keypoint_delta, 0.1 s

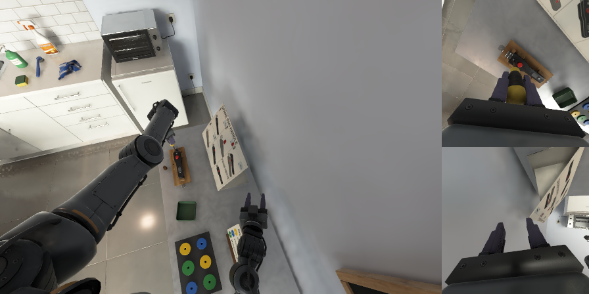R 143 715 171, 25 45 86, -95 29 12, 46. L -281 819 510, 3 100 -2, 69 -3 -72, 30. Base. Camera 1013, 0 87 50, 100 0 0

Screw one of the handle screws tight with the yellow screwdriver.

R500500500 L500507501478501520521499478 B500500500
